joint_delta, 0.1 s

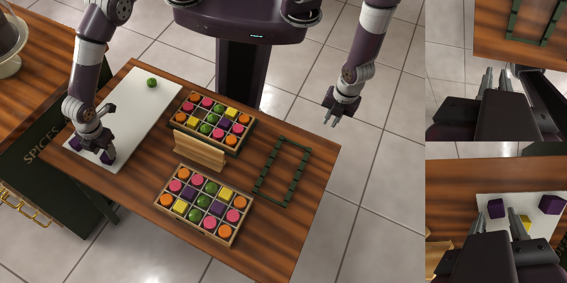R joints 16 65 18 57 1 40 -11, 549 -329 66, 0 1 -100, -10 -99 -1, 47. L joints 36 12 59 97 1 10 -52, 291 353 113, 1 0 -100, -26 -97 0, 16. Torso joints 782. Base. Camera 952 122 939, -51 -12 -85, -24 97 0

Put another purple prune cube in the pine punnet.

R500507499495500500500500 B500500500
